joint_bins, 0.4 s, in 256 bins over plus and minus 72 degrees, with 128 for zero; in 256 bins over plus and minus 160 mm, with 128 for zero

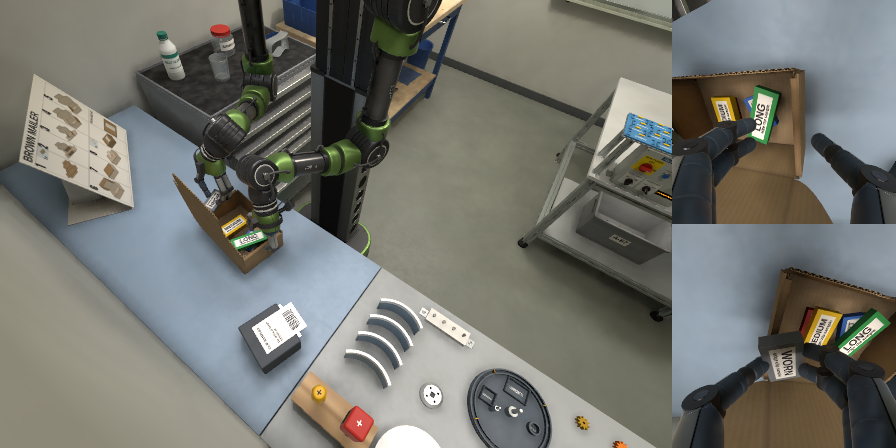R joints -31 -7 114 -41 -104 -76, 437 -95 964, 26 10 -96, -20 98 5, 31, tips 0 -24 144, 12 26 146, -12 22 146. L joints -18 -3 112 -27 -101 -93, 450 113 957, 5 -27 -96, 30 92 -24, 58, tips 0 38 145, 12 -37 146, -12 -37 147. Torso joints 750. Base. Camera 731 521 1711, -49 -29 -82, -59 80 7

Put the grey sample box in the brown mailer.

119 136 109 127 129 140 32 128 129 128 128 127 127 128 127 128 142 129 124 139 125 124 117 128 128 128 128 128 128 128 128 128 128 128 128 128
